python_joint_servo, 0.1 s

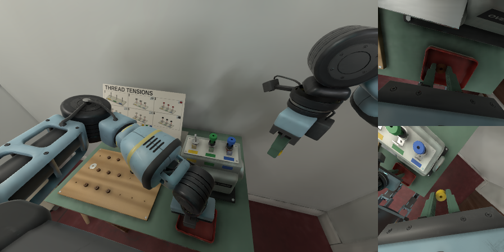R joints 127 37 -77 110 103 -105 -155, 449 -151 251, 0 -1 -100, 77 -63 0, 25. L joints 117 17 -107 126 78 -77 111, 316 35 19, 0 0 -100, 0 -100 0, 25. Torso joints 386. Base. Head 13 41. Camera 204 19 504, 73 17 -66, 23 -97 0
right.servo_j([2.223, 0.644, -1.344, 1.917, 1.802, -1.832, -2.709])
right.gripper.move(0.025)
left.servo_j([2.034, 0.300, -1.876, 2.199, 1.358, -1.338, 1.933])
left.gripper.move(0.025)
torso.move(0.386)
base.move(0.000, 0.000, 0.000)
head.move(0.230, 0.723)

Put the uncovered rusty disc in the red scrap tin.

right.gripper.move(0.019)
left.servo_j([2.014, 0.300, -1.893, 2.192, 1.329, -1.330, 1.933])
left.gripper.move(0.022)
head.move(0.228, 0.723)
